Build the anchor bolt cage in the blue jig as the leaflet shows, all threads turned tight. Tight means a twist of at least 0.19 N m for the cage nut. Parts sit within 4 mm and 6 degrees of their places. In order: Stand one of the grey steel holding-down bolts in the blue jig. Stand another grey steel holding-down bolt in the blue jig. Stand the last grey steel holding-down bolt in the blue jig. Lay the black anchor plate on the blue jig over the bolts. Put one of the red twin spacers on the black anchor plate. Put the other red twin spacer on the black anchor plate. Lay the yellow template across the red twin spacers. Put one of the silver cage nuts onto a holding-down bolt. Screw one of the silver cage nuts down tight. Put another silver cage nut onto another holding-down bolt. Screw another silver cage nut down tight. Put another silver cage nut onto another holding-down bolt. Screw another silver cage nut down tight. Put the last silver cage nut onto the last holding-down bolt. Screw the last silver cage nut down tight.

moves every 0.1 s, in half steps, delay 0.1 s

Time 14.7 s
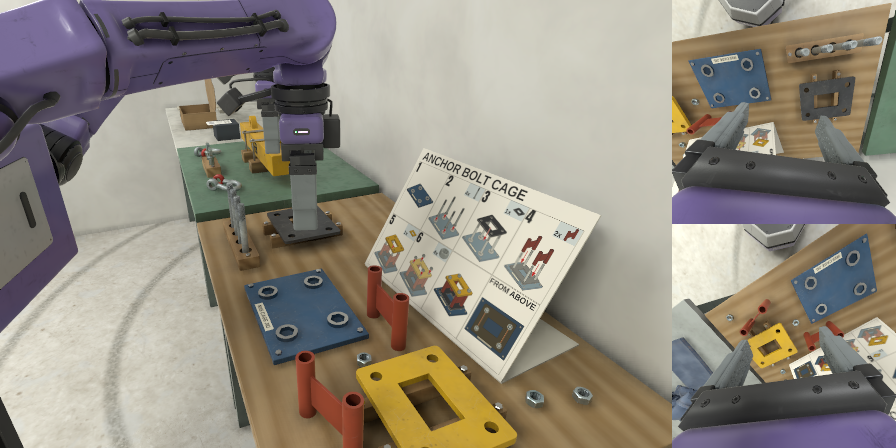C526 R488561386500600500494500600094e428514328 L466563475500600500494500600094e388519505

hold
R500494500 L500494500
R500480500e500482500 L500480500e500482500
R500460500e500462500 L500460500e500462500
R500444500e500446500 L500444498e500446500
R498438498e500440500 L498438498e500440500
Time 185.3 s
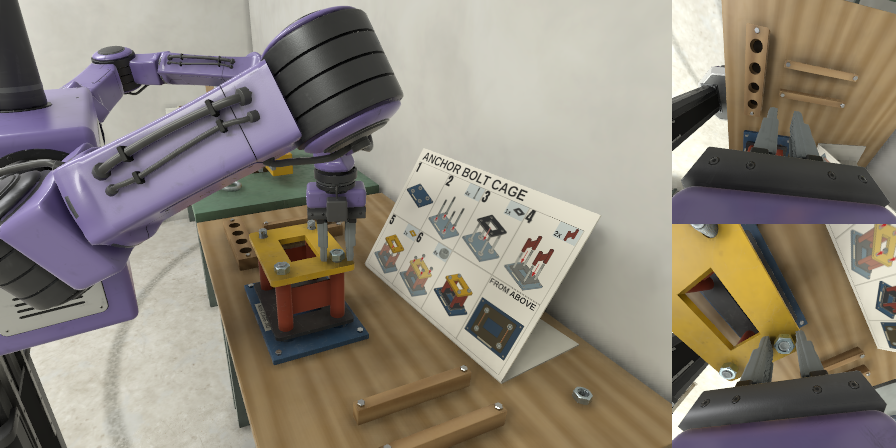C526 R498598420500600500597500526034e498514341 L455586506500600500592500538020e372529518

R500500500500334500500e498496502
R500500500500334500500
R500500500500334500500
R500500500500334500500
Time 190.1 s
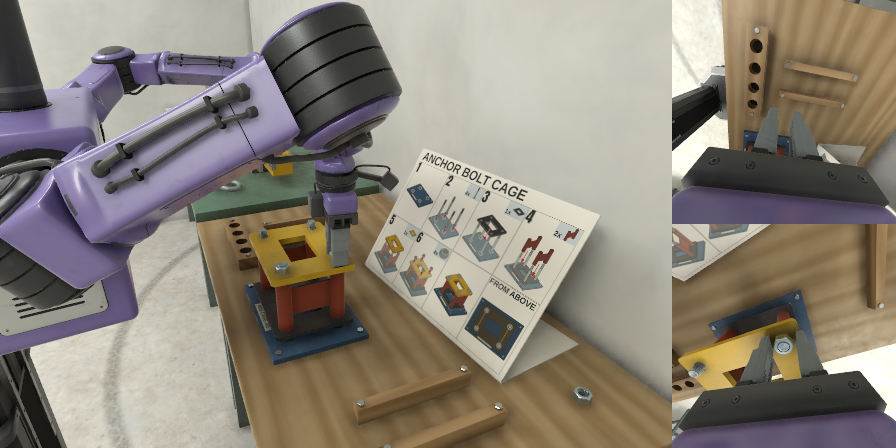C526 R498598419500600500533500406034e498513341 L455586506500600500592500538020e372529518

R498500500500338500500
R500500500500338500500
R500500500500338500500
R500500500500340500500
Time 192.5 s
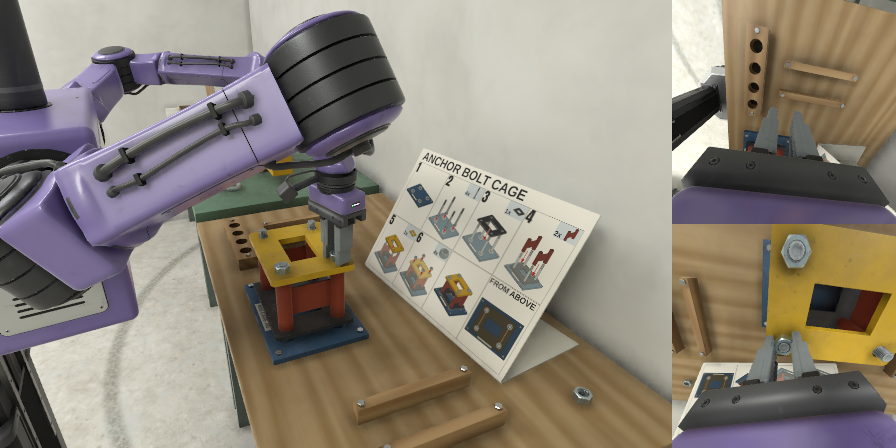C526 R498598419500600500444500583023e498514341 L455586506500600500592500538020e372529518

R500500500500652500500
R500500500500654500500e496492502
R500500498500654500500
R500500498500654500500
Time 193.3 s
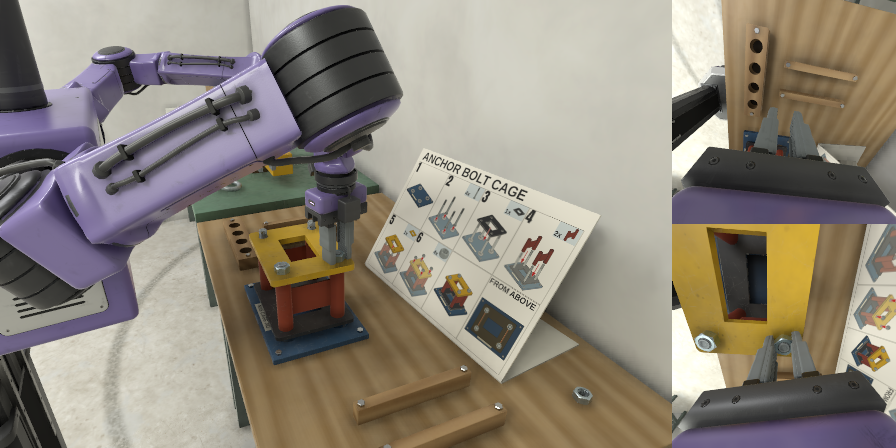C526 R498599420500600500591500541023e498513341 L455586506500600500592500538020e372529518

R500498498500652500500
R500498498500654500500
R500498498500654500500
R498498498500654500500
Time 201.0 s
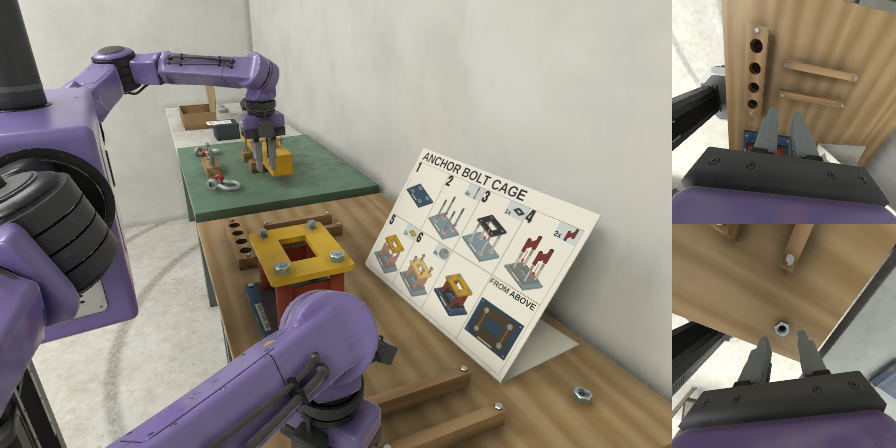C526 R496624331500600500584499446038e443559267 L455586506500600500592500538020e372529518

R498560502500510500500
R500552502
R500536500
R500520500
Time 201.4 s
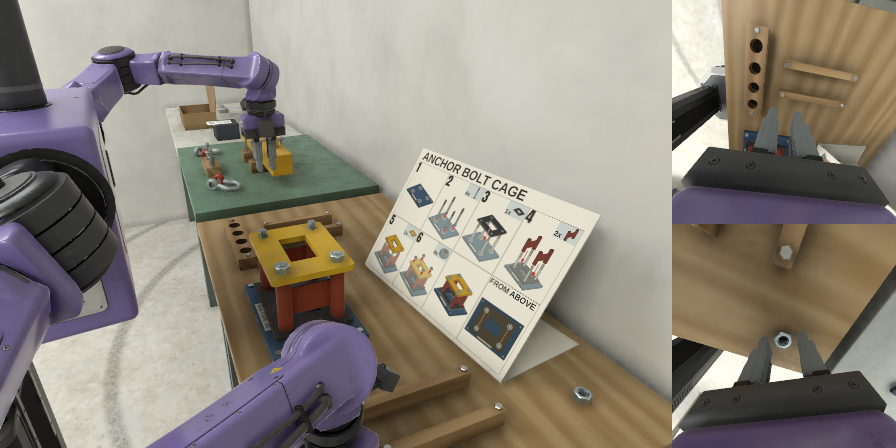C526 R496633331500600500581500441038e445559268 L455586506500600500592500538020e372529518

hold
hold
hold
R500500500500500500462
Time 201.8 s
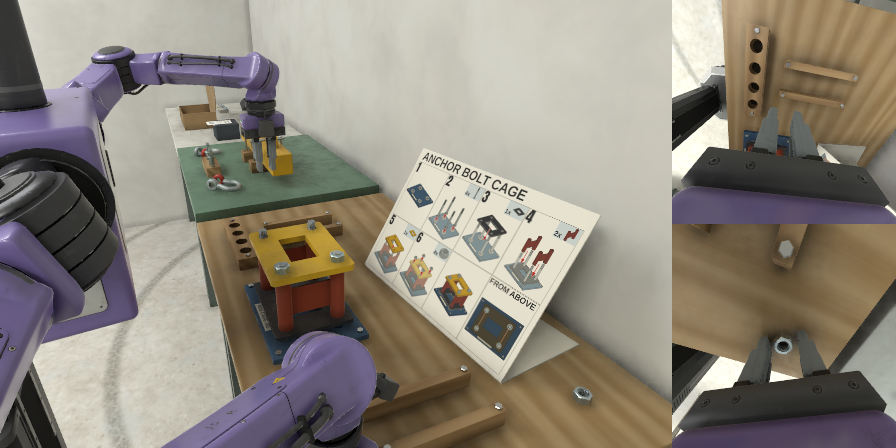C526 R496635331500600500581500441038e445560268 L455586506500600500592500538020e372529518

hold
hold
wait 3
R498468506
R499440516500494500500
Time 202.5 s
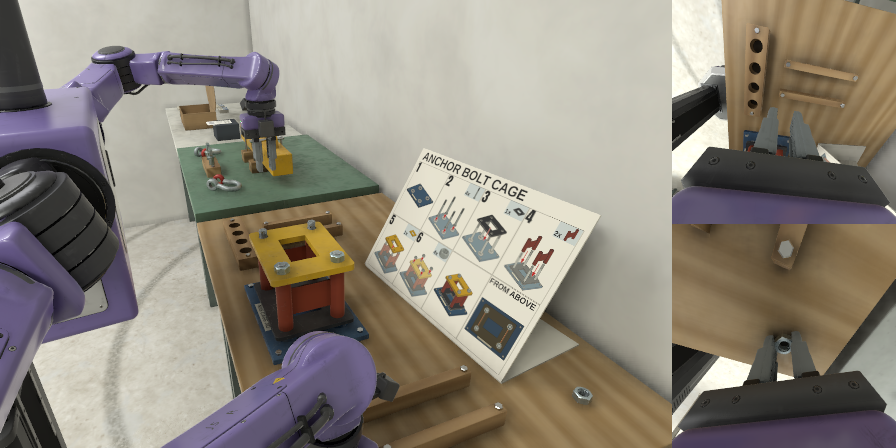C526 R496635331500600500581500441023e445560268 L455586506500600500592500538020e372529518

R498420552500464500500
R496420590500426500500
R496426628500390500500
R493432650500370502500
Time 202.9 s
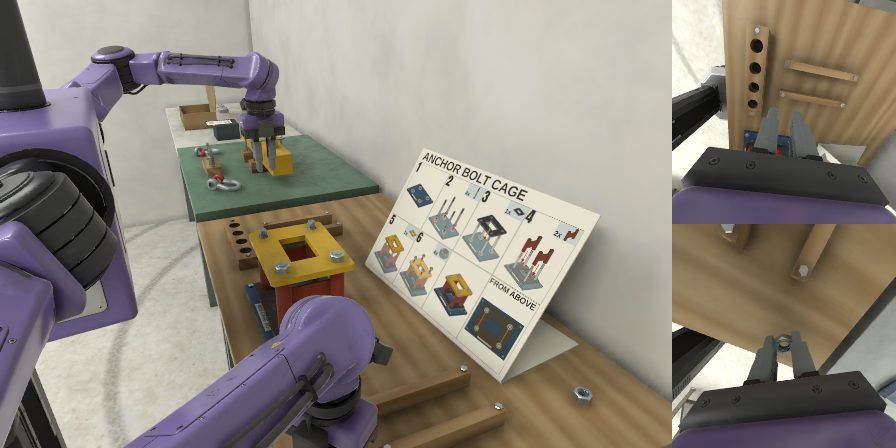C526 R496625337501600500589499454023e450557268 L455585505500600500592500538020e372529518

R488430659500362502500
R482426659500362502500
R476418657502364500500
R469414656502366500500
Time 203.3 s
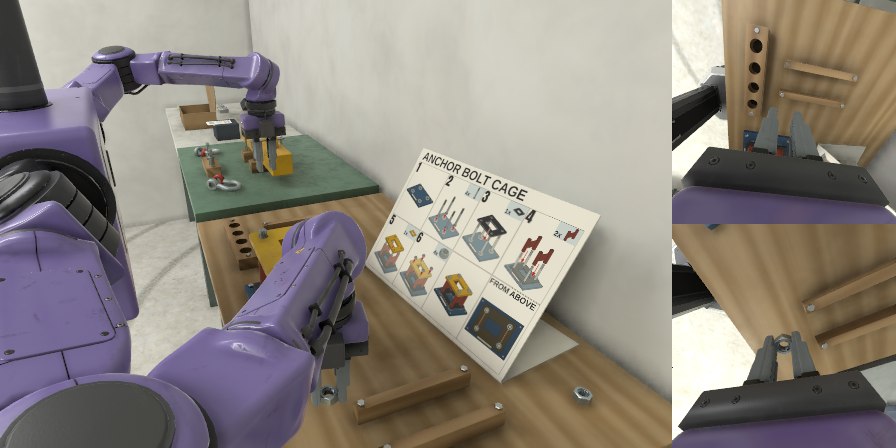C526 R494612364500600499595500532023e483540286 L455586506500600500592500538020e372529518

R463410654502366502500e595406646
R459410652502366502500
R453418654500366502500
R447428653502366502500
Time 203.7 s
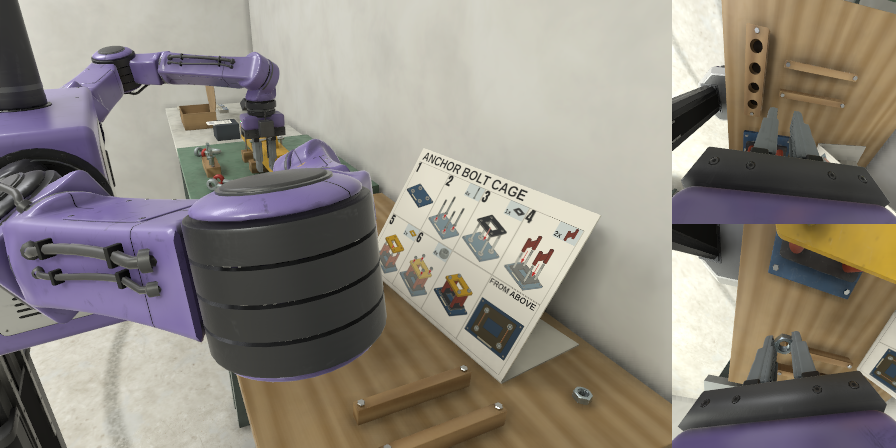C526 R489599388500600499550500586023e496526309 L455586506500600500592500538020e372529518

R447448641502376502500
R448466625502388502500
R455484604502404500500
R458494592502414500500
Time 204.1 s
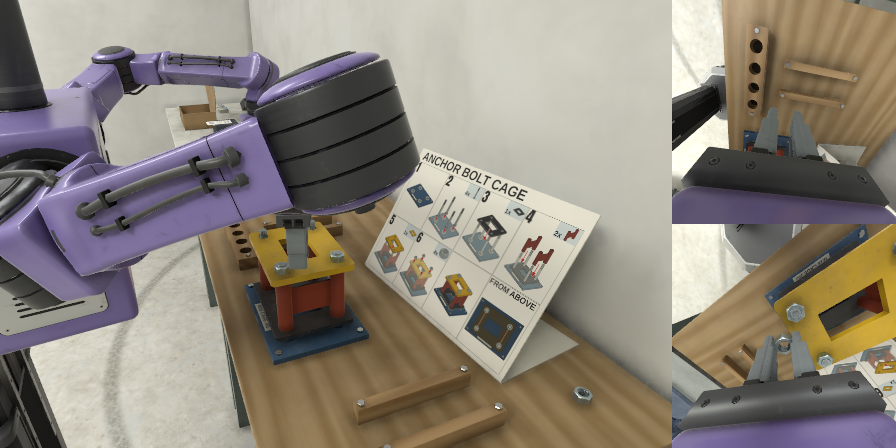C526 R482591407500600499493501600023e499519327 L455586506500600500592500538020e372529518

R449500603502402500500
R436500621502384502500
R424500634500370502500
R420500632500372500500
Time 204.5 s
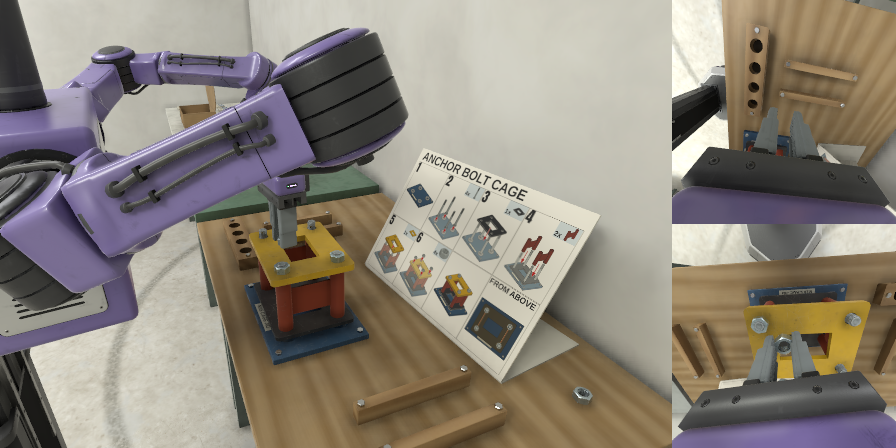C526 R474590422500600500444501583023e499516345 L455586505500600500592500538020e372529518

R435508605502400500500
R453516572502432500500
R476518539502462500500
hold
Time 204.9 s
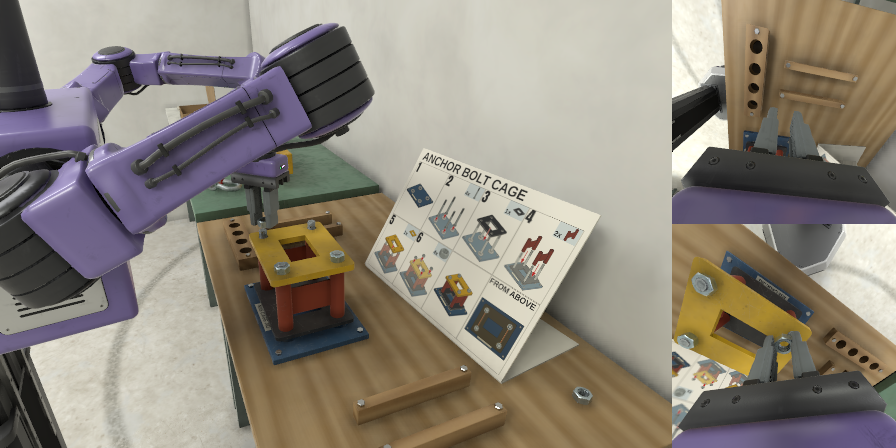C526 R463591440500600499407501537023e494517365 L455586506500600500592500538020e372529518

R498504506502494500500
hold
R500500500
hold
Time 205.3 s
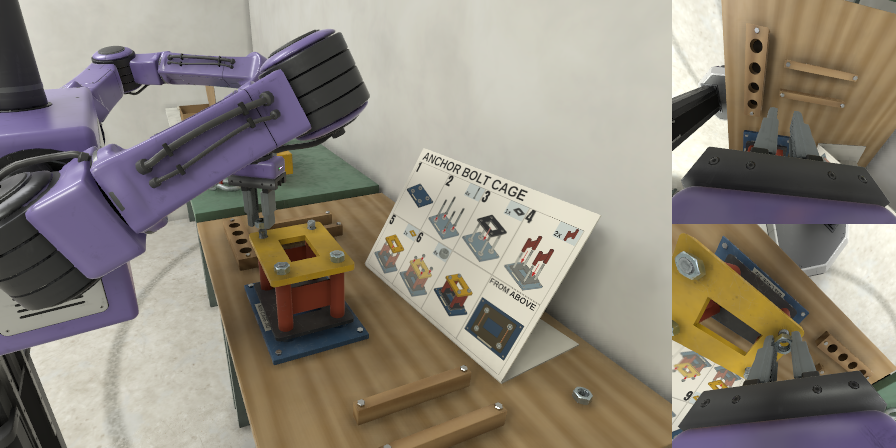C526 R462593443500600500405500530023e493518367 L455586506500600500592500538020e372529518

hold
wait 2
R500504500
R500508500
R500512500
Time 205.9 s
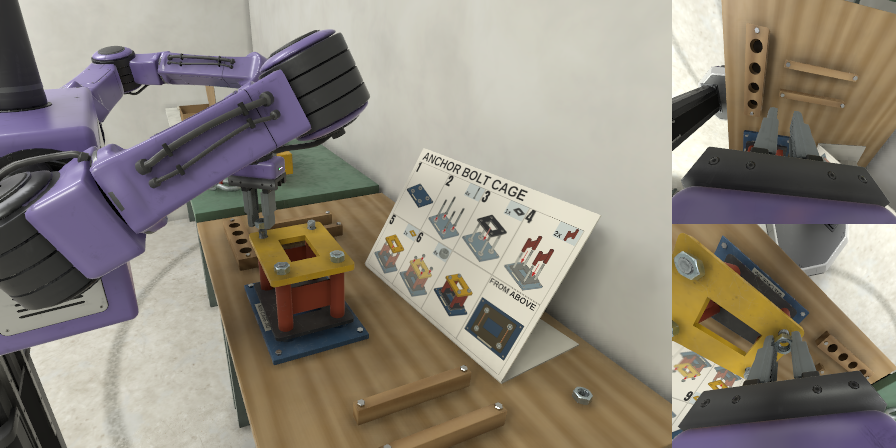C526 R462593443500600500405500530023e493518367 L455586506500600500592500538020e372529518

R500512498
R500514498
R498514498
R500514500
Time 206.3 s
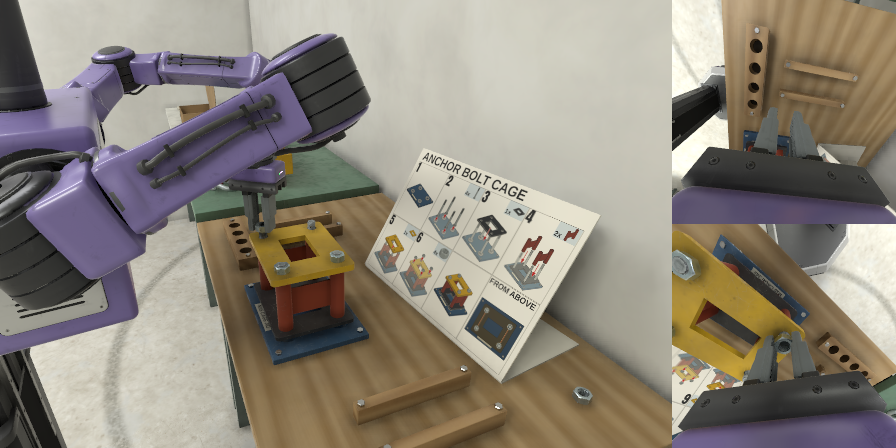C526 R462595442500600500405500530023e494519368 L455586506500600500592500538020e372529518

R500512500
R500510500
hold
R500500500
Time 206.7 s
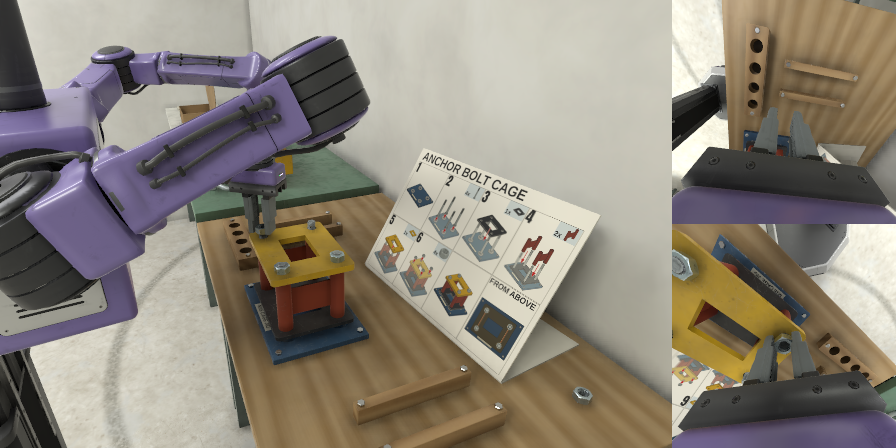C526 R462596442500600500405500530023e494519368 L455586506500600500592500538020e372529518

hold
hold
hold
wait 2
R500500500500548500500
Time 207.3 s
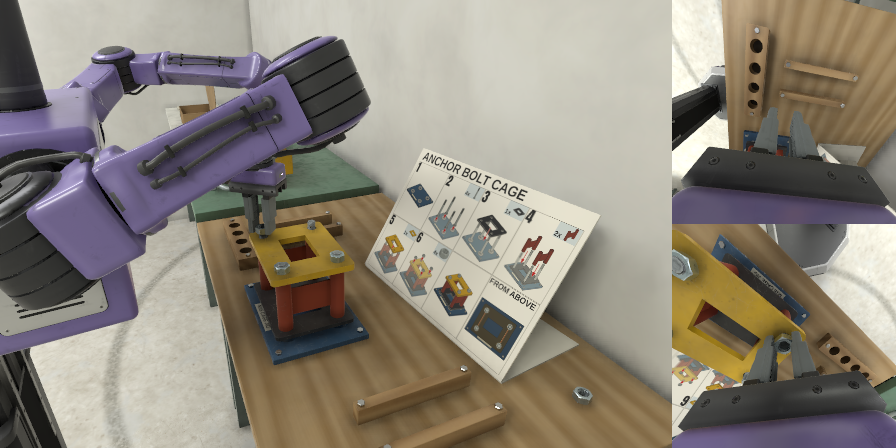C526 R462596442500600500405500530023e494519368 L455586506500600500592500538020e372529518

R498500500500596500500
R498500500502638500500
R500500500502654500500
R500500500502660500500
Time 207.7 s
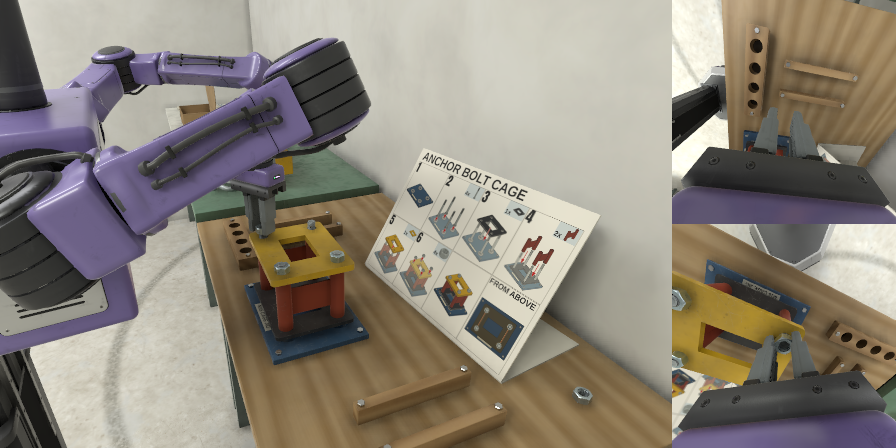C526 R462596442500600500430500571023e494520368 L455586506500600500592500538020e372529518

R500500500502662500500
R500500500502662500500
R500500500502660500500
R500500500502660500500
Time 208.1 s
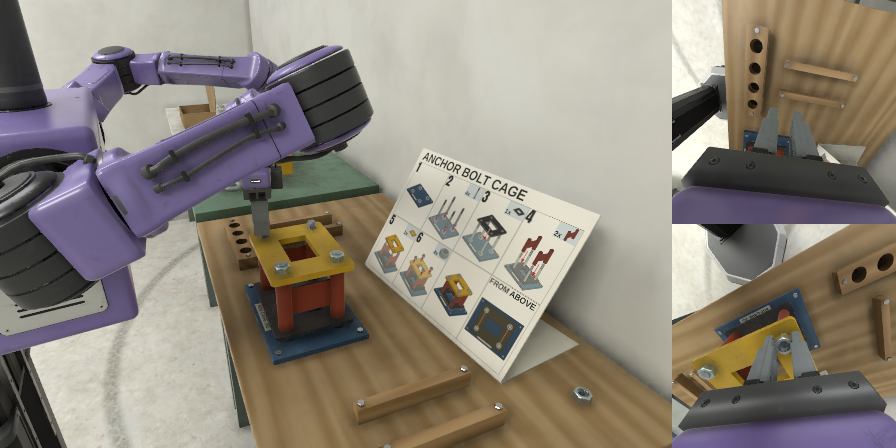C526 R462596443500600500498500600023e495521368 L455586506500600500592500538020e372529518

R500500500502662500500
R500500500502662500500
R500500500502662500500
R500500500500662500500
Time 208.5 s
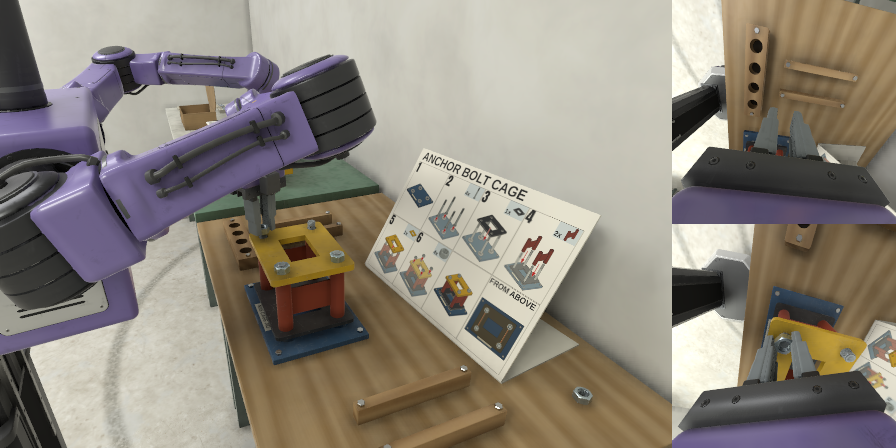C526 R462596443500600500582500557023e496524368 L455586506500600500592500538020e372529518

R500500498500662500500
R500500498500662500500
R500500498500662500500
R500500498500662500500
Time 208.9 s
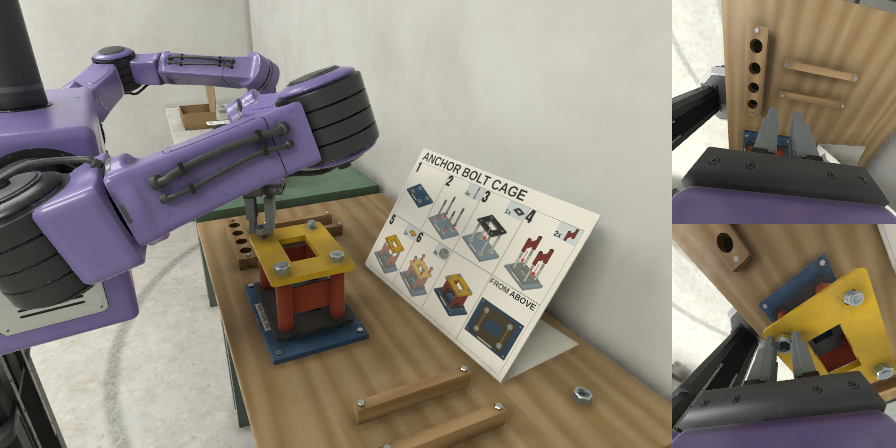C526 R462596443500600500597500474023e497527367 L455586506500600500592500538020e372529518

R500500498500662500500
R500500498500662500500
R500500498500662500500
R498500498500662500500
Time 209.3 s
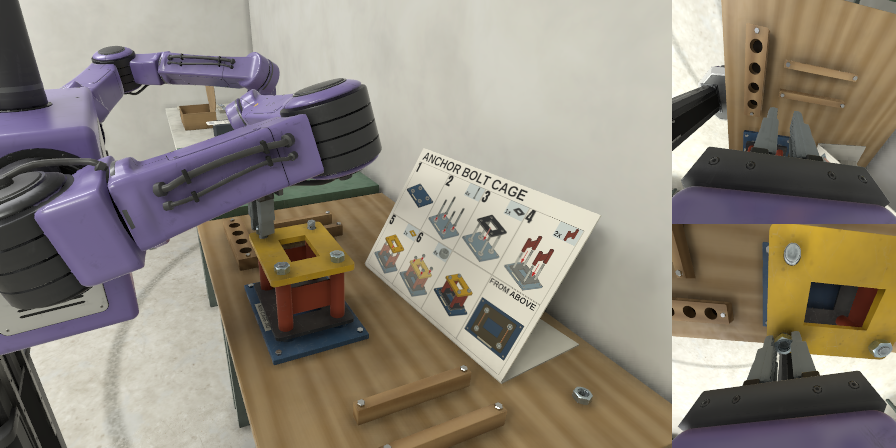C526 R462596443500600501542500409023e498530367 L455586506500600500592500538020e372529518

R498500498500662500500
R498500498500662500500
R498500498500654500500
R498500498500612500500
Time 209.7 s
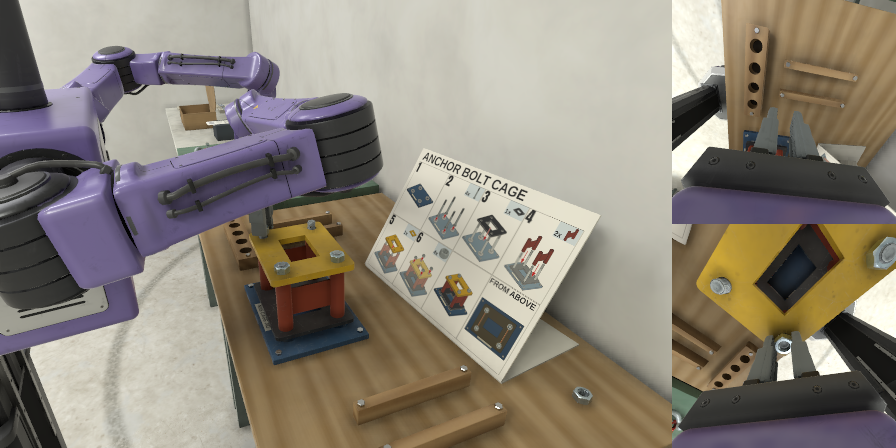C526 R462596443500600500468501405023e498533367 L455586506500600500592500538020e372529518

R498500500500566500500
hold
hold
hold
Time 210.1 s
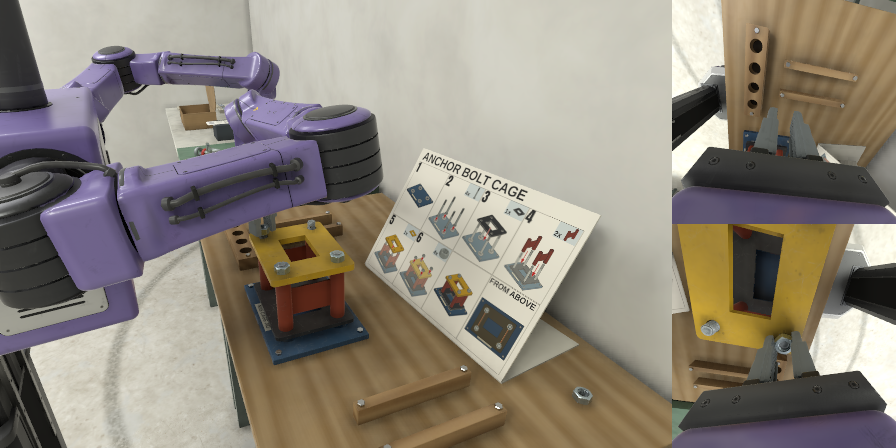C526 R462596442501600500427501432023e499535367 L455586506500600500592500538020e372529518

hold
R498500500500450500511
R498500500500400500500
R500500500500358500500
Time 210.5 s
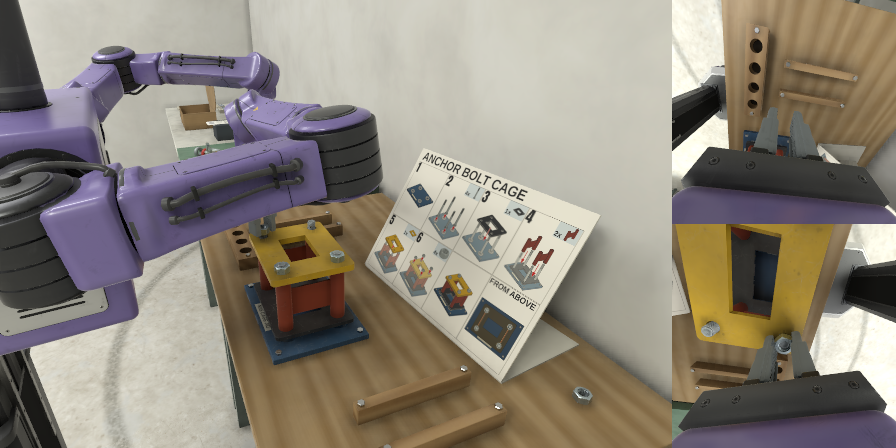C526 R462596442501600500434500425034e498534367 L455586506500600500592500538020e372529518

R500498500500342500500
R502498500500336500500
R500500498498336500500
R500500498498334500500
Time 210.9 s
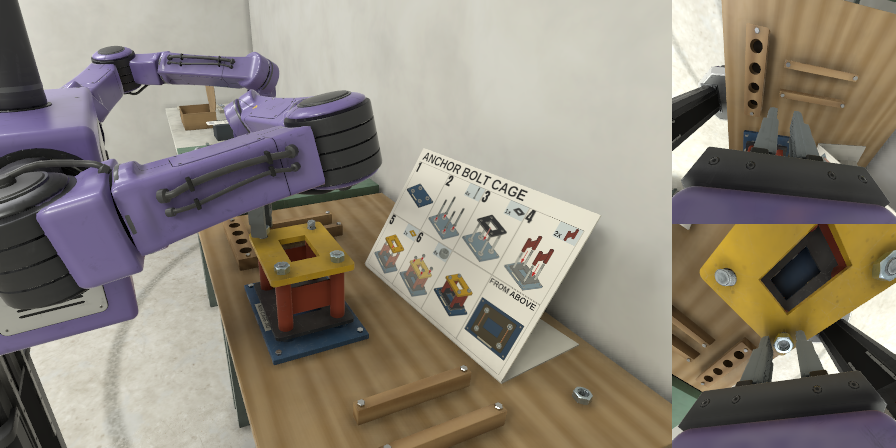C526 R462596443500600500500500400034e498531367 L455586506500600500592500538020e372529518

R500500500500334500500
R500498500500334500500
R500500500500334500500
R500500500500334500500
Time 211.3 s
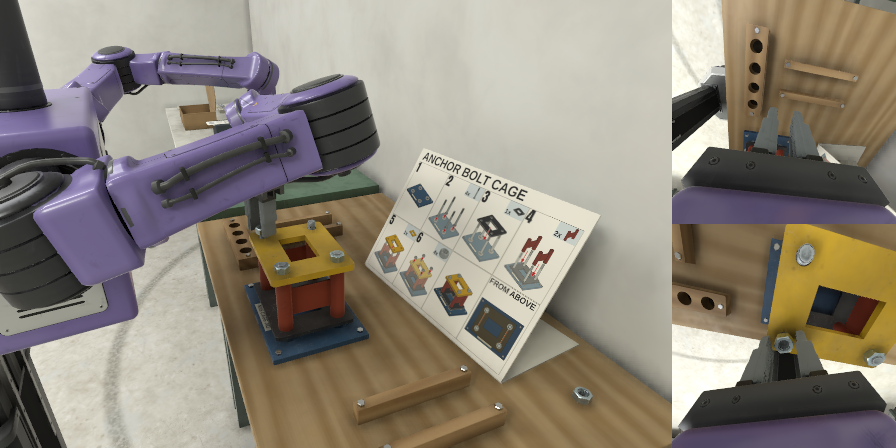C526 R462596442500600500585500447034e496526367 L455586506500600500592500538020e372529518

R500500500500334500500
R500500500500334500500
R500498500500334500500
R500498500500334500500
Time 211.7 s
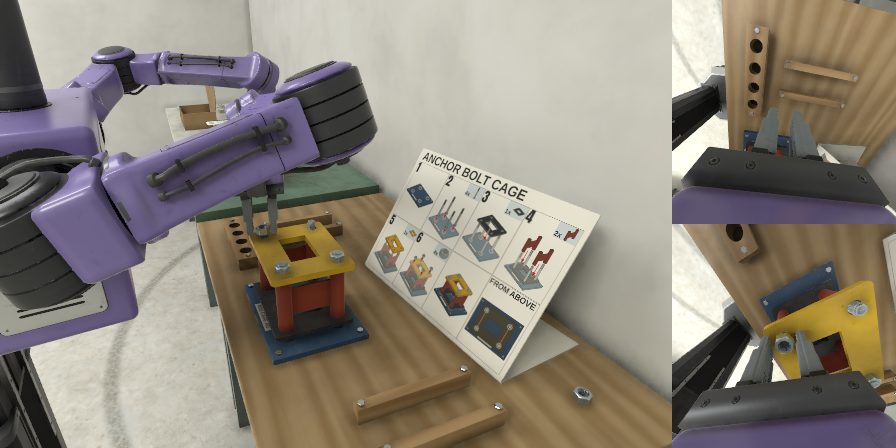C526 R462596442500600500598500522034e496524368 L455586506500600500592500538020e372529518

R500498498500334500500
R500500498500334500500
R500500500500334500500
R500500500500334500500
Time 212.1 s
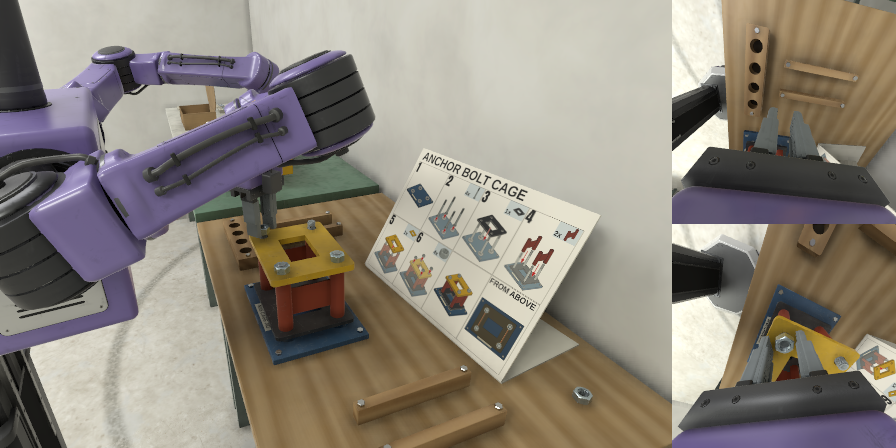C526 R462596442500600500544500590034e495522368 L455586506500600500592500538020e372529518

R500500500500334500500
R500500500500334500500
R500500500498336500500
R500500500500350498500
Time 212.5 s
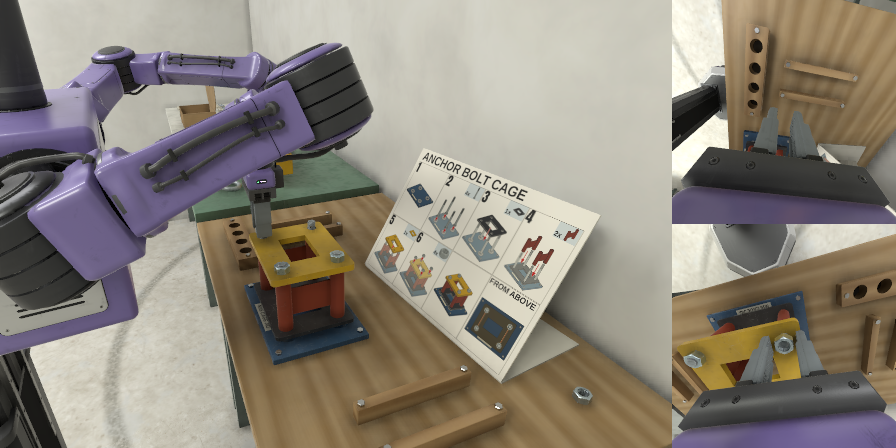C526 R462596443500600500457500590034e494520368 L455586506500600500592500538020e372529518

R500500500500376498500
R500500500500446500500
R500500500500520500466
R500500500500590500500
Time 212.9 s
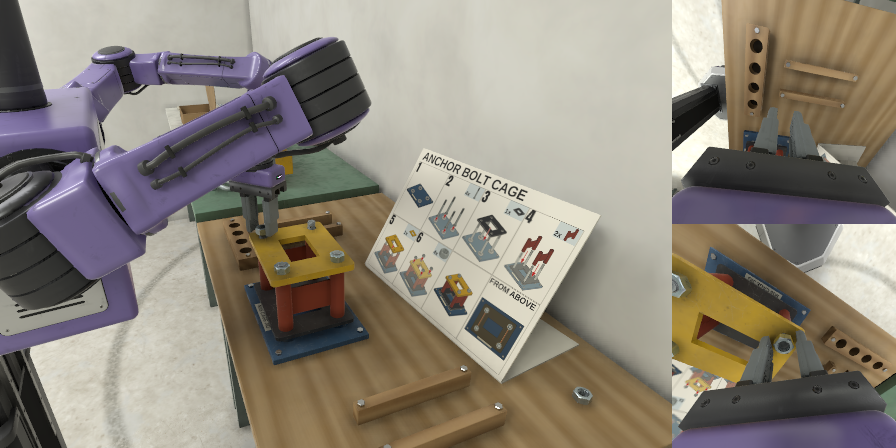C526 R462596443500600500409500542034e494520368 L455586506500600500592500538020e372529518

R500500500500632500500
R500500500500654500500
R500500500500662500500
R500500500500666500500
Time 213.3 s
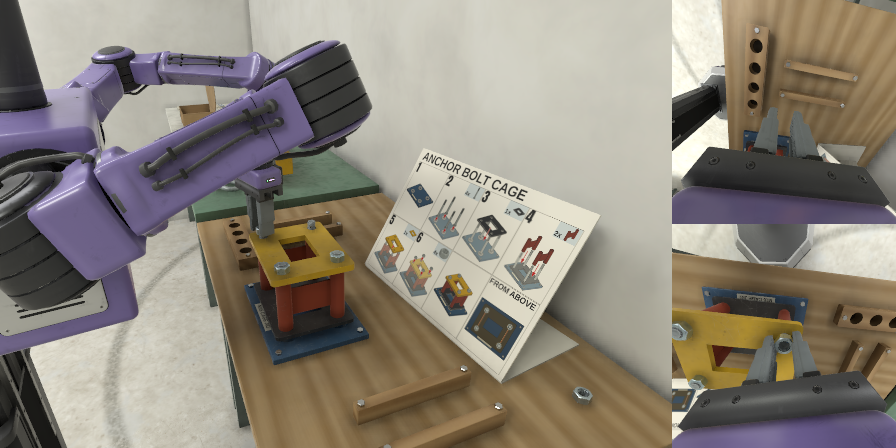C526 R462596443500600500455500589025e494521368 L455586506500600500592500538020e372529518

R500500498500666500500
R500500498502666500500
R500500498502666500500
R500500498500666500500
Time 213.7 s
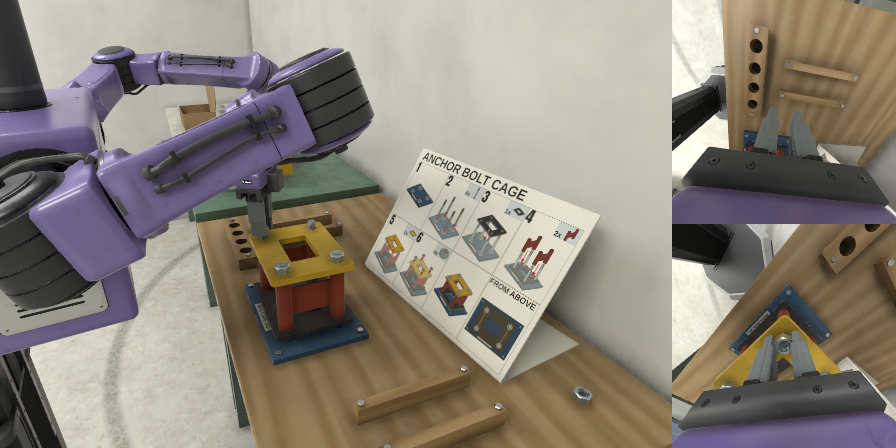C526 R462596443500600500542500591023e495522368 L455586506500600500592500538020e372529518

R500500498500666500500
R500500498500666500500
R500500498502666500500
R500500498502666500500
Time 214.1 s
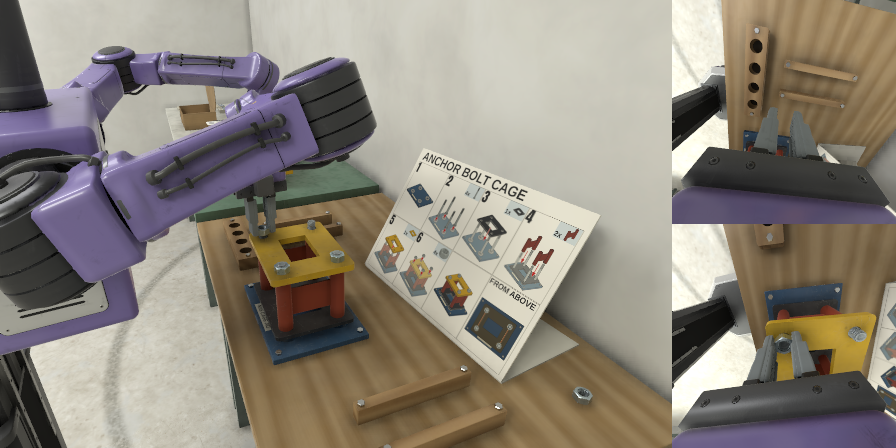C526 R462596443500600500597500524023e496525368 L455586506500600500592500538020e372529518

R500500498500666500500
R500500498500666500500
R500500500500666500500
R500500498500666500500
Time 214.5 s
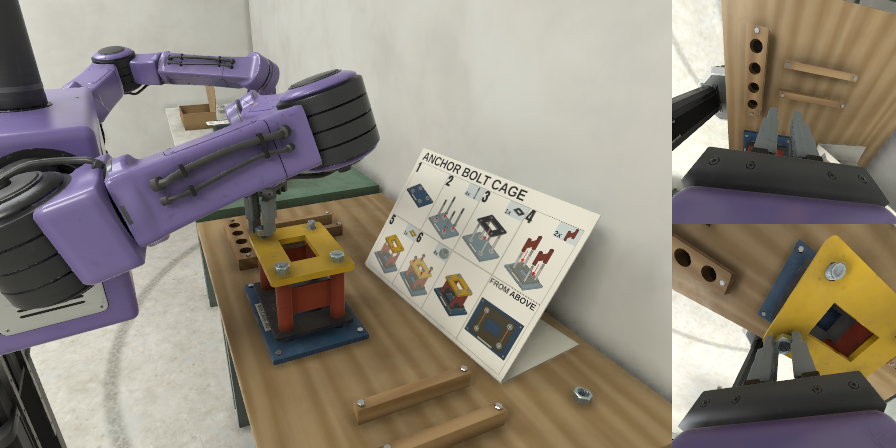C526 R462596443500600500580500439023e497528367 L455586506500600500592500538020e372529518

R500500498500666500500
R498500498500666500500
R498500498500666500500
R498500498500668500500
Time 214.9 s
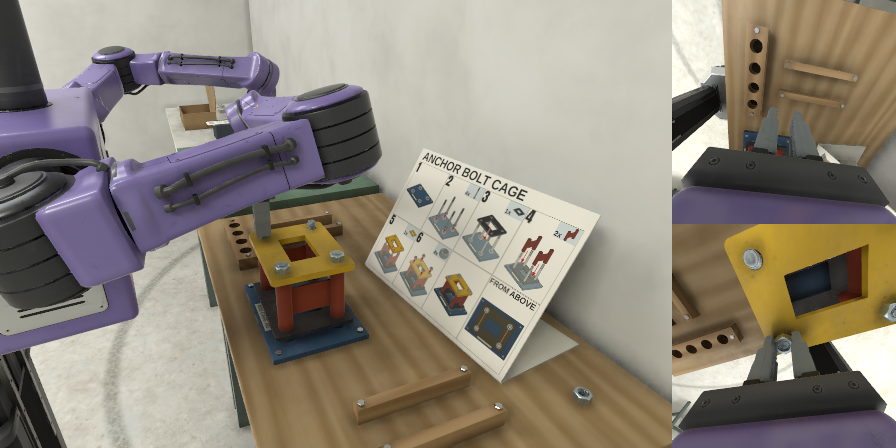C526 R462597443500600500514500401023e498530367 L455586506500600500592500538020e372529518

R498500498500660500500
R498500500500618500500
hold
hold
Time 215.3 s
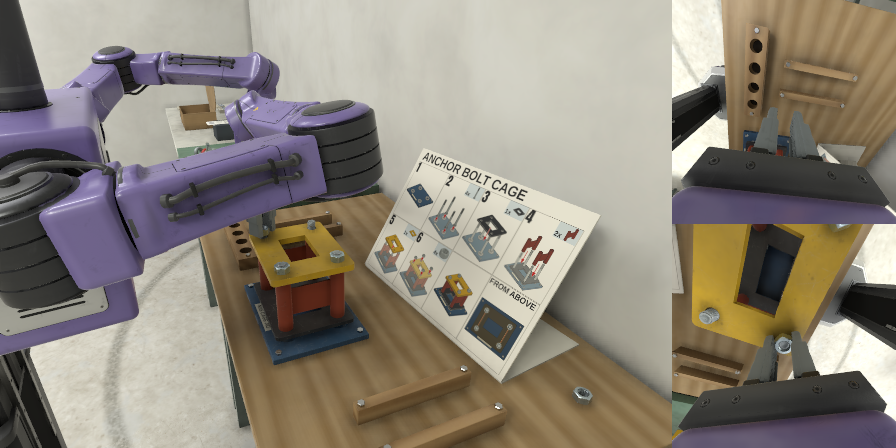C526 R462597442500600500431500427023e498535367 L455586506500600500592500538020e372529518

hold
hold
hold
R498500500500450500511
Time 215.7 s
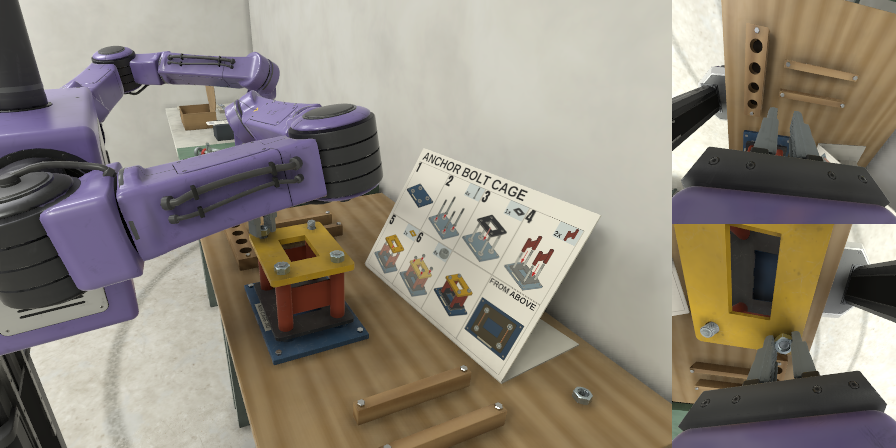C526 R462597442500600500426500432023e498535367 L455586506500600500592500538020e372529518

R498500500500400500500
R498500500500358500500
R500500500500342500500
R502500498500338500500
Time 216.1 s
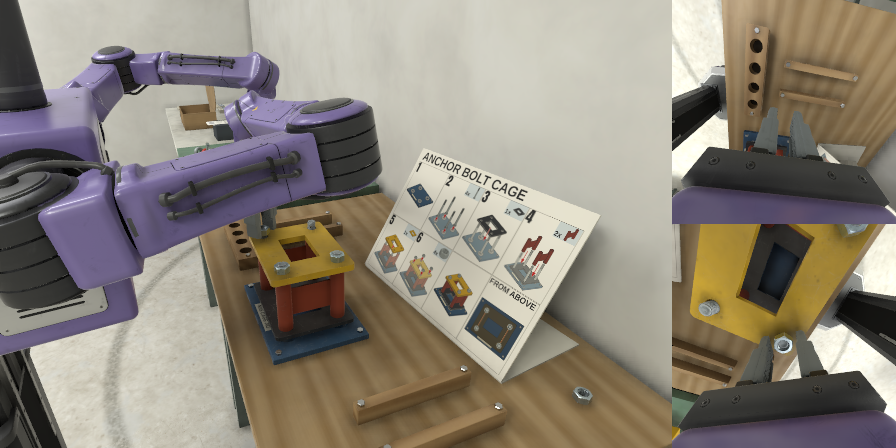C526 R462597443500600500468500405034e498532367 L455586506500600500592500538020e372529518

R502500498500336500500
R500500498500334500500
R500500500500334500500
R500500500500334500500
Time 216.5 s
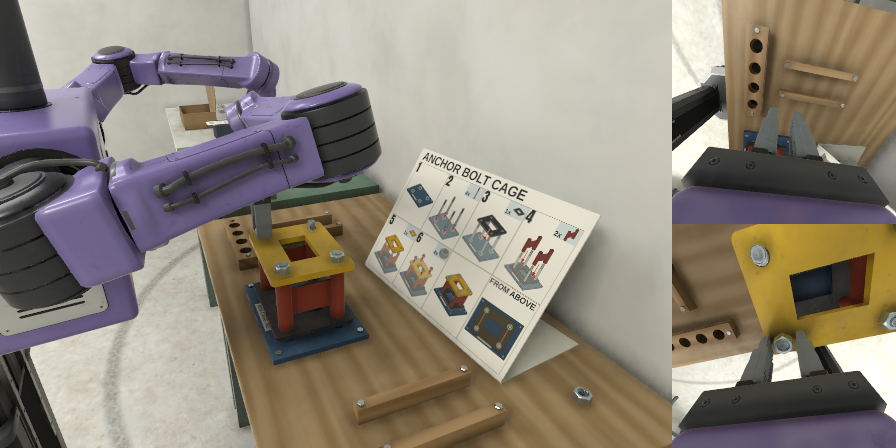C526 R462597442500600500553500415034e497528367 L455586506500600500592500538020e372529518

R500500500500334500500
R500498500500334500500
R500500500500334500500
R500500500500334500500
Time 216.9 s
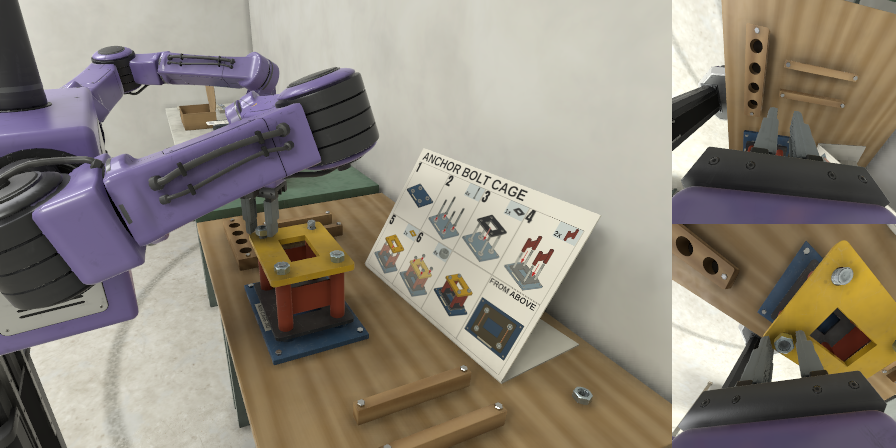C526 R462597442500600500599500489034e496525368 L455586506500600500592500538020e372529518

R500500500500334500500
R500500500500334500500
R500498500500334500500
R500498500500334500500
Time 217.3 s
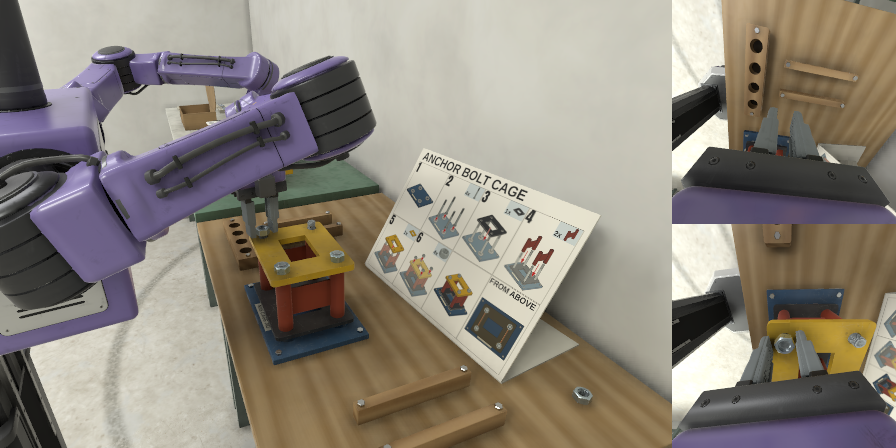C526 R462597442500600500571500571034e495523368 L455586506500600500592500538020e372529518

R500498500500334500500
R500500498500334500500
R500500500500334500500
R500500498500334500500
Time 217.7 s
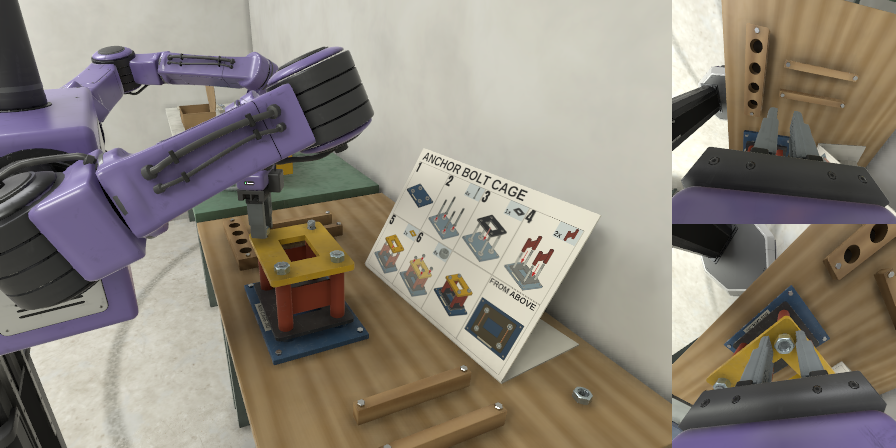C526 R462597443500600500500500600034e494521368 L455586506500600500592500538020e372529518

R500500500500336500500
R500500500500350500500
R500500500500376498500
R500500500500446498500
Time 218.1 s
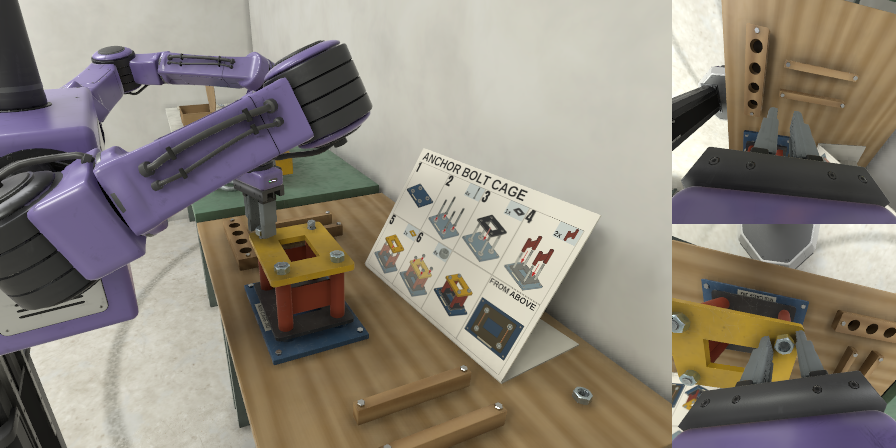C526 R462597442500600500418500557034e494520368 L455586506500600500592500538020e372529518

R500500500500520500466
R500500500500590500500
R500500500500632500500
R500500500500654500500
